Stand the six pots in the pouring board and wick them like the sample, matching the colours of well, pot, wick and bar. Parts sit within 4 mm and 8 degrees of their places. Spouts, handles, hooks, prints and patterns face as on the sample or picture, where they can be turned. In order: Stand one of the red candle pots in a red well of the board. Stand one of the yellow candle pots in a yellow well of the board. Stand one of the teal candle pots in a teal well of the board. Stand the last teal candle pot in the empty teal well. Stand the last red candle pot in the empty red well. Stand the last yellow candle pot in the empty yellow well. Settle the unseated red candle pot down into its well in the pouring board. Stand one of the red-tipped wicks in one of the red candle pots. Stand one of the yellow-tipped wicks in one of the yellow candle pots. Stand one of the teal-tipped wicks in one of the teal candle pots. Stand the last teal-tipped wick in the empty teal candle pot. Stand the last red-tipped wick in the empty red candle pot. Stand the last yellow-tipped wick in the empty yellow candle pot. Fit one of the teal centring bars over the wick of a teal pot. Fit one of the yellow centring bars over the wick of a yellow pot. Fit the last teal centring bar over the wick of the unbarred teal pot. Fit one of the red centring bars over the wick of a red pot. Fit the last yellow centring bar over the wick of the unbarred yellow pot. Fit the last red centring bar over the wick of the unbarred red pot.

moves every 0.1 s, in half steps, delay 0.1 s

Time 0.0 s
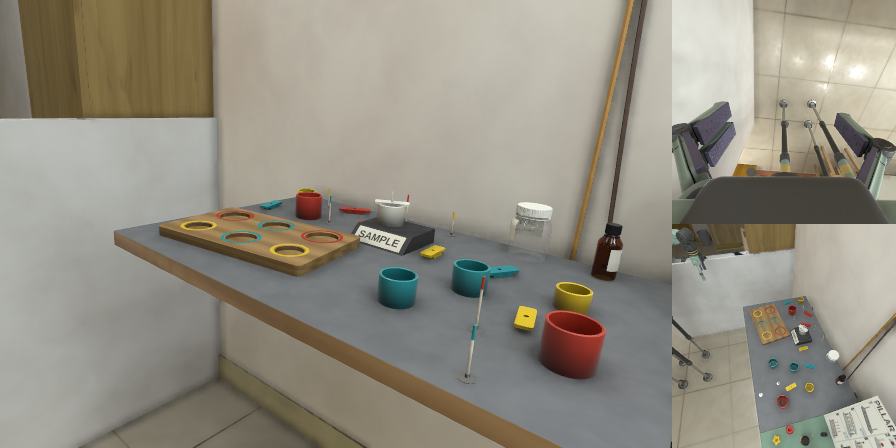C515 R329517444500600500583500444120e249473406

hold
Re499512508
Re499532523
Re498548534
Re501540529
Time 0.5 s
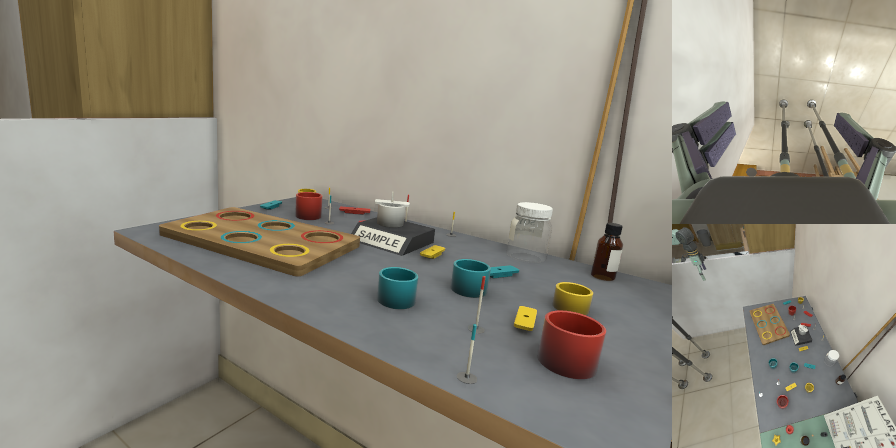C515 R329516444500600500583500444120e249476408

hold
hold
hold
B501499500
B504495500
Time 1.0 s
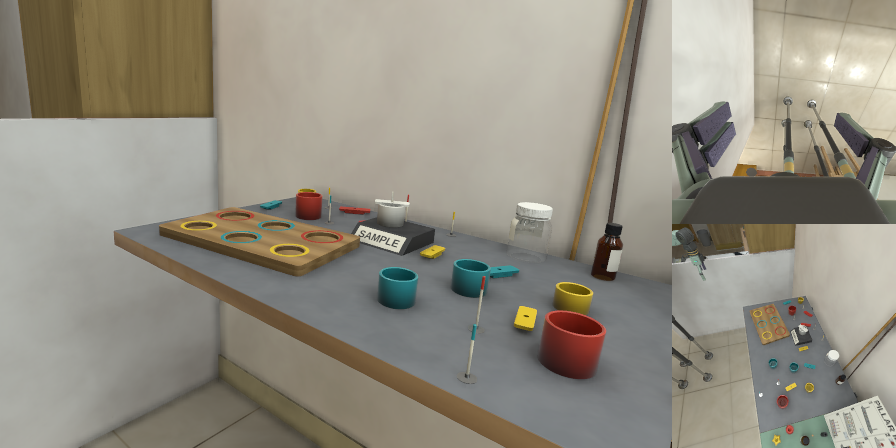C515 R329517444500600500583500444120e249481412

B509490500
B515485500
B520479500
B523475501
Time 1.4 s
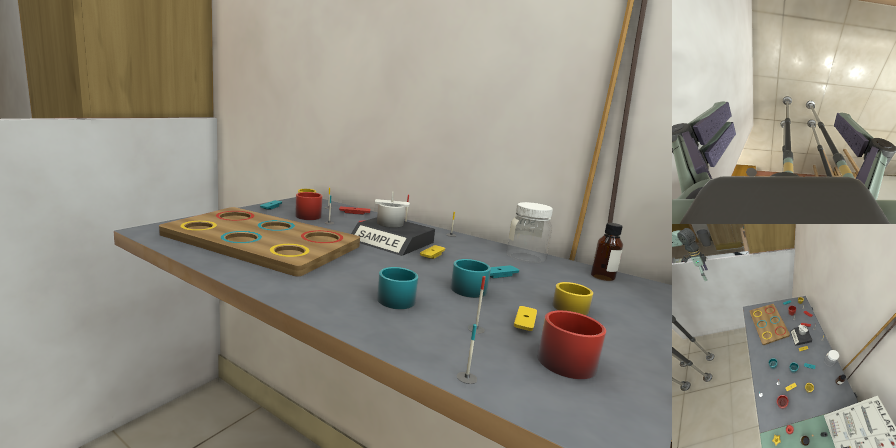C515 R334516444500600500583500444120e254481413

B527470501
B530467501
B533464500
B535462500
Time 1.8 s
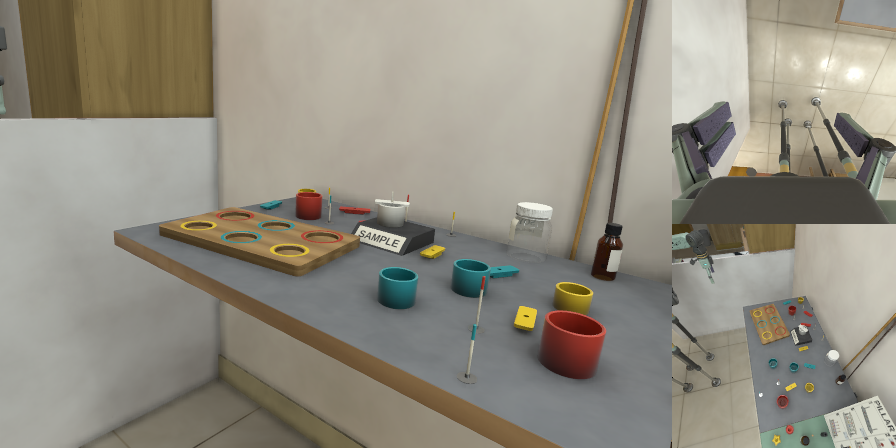C515 R351517447500600500583500444120e271481415

B537460501
B539458501
B540456501
B539457501
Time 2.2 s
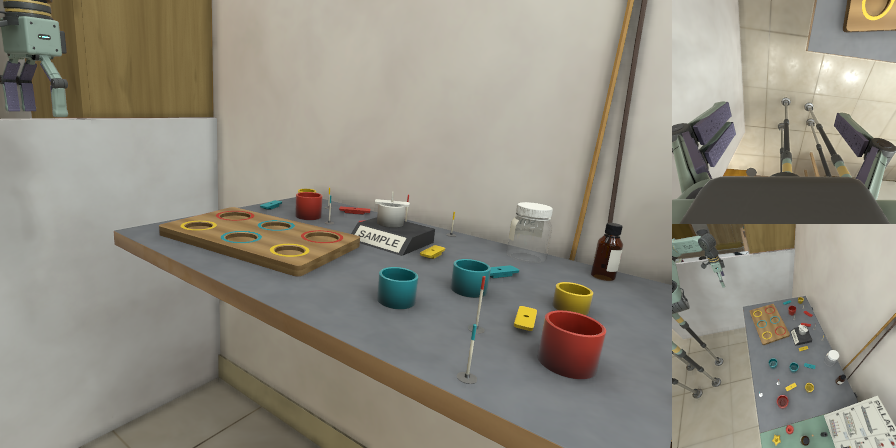C515 R374516451500600500583500444120e294481419

B539458501
B537460501
B534463500
B532465500
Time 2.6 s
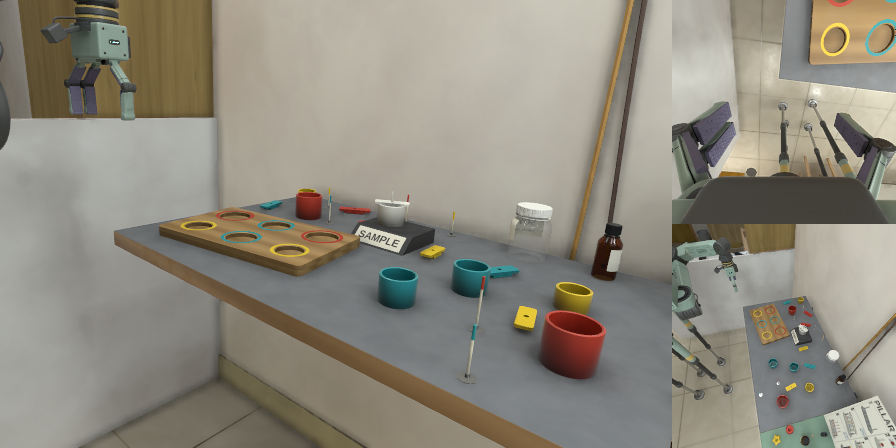C515 R399517455500600500583500445120e318481422

B529468501
B526472501
B522477500
B518480500
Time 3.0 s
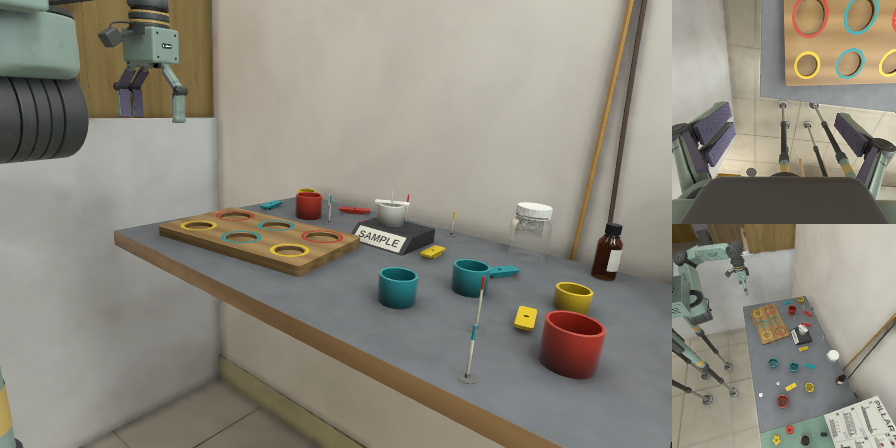C515 R418517458500600500583500445120e337481425

B513486500
B509491500
hold
hold
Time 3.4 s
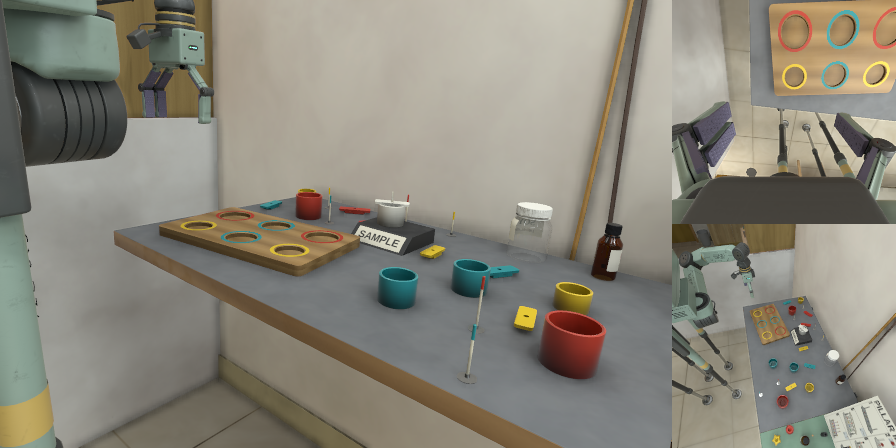C515 R426517459500600500583500445120e346481427

hold
hold
hold
R516500487500500500460
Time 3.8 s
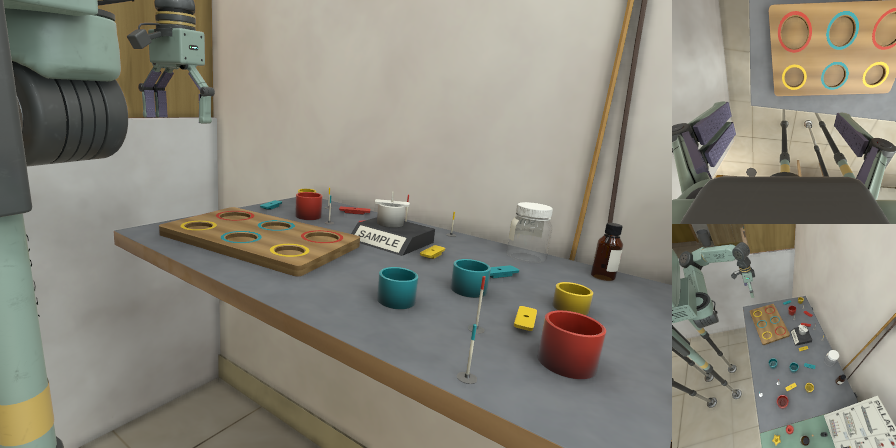C515 R426517459500600500583500445120e346481427

R536500472500500500460
R558500457500500500460
R574500445500500500460e542460529
R584500438500500500463
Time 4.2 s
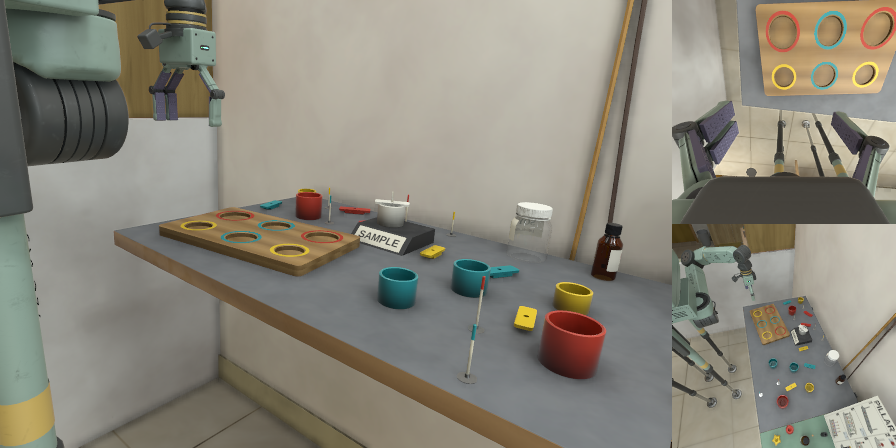C515 R434517454500600500583500445111e350478430

R590500432e569474558
R590500432e578484567
R590502432e593494573
R590502432e606506578
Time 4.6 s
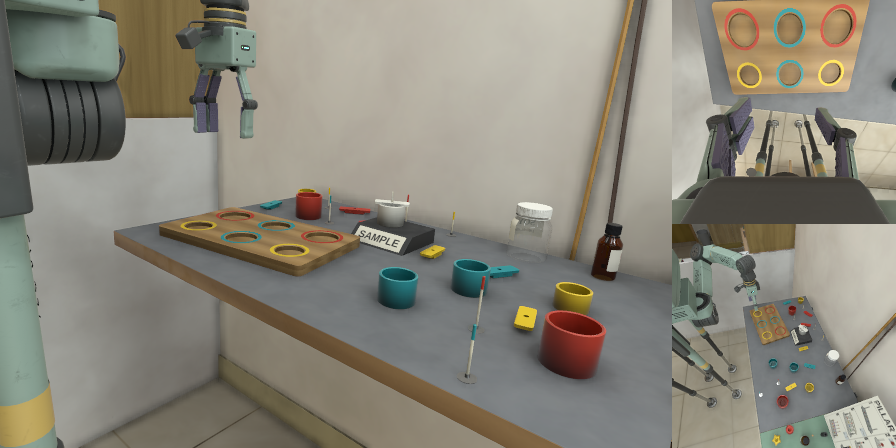C515 R453517440499600500583501445075e364471441

R590504432e617508572
R590504434e623502558
R590504432e630504548
R593504431e639506536
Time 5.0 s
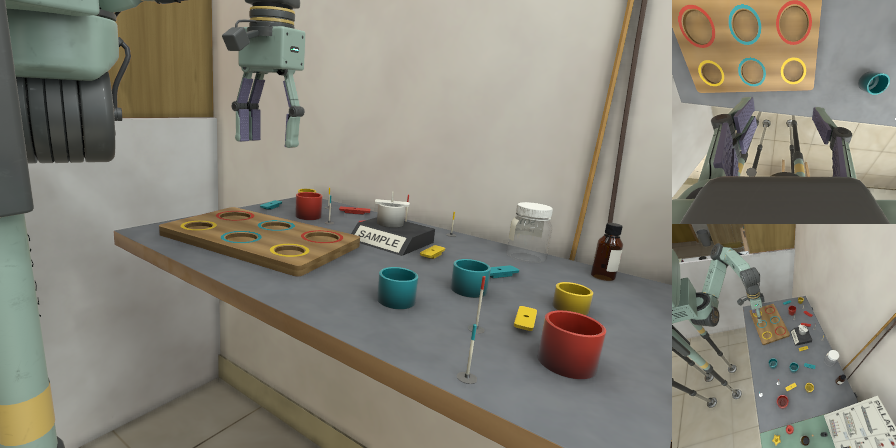C515 R473517426499600500583501445074e390470457

R592506433e640510524
R590506434e640520515
R590508432e632508498
R592510433e628508486
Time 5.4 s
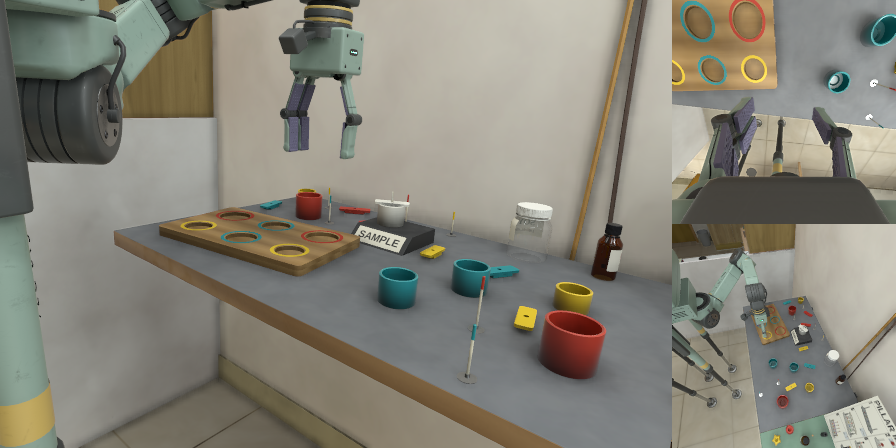C515 R493518411499600500583501445074e421472463

R590510434e623516477
R590512434e613508466
R592514433
R590516434
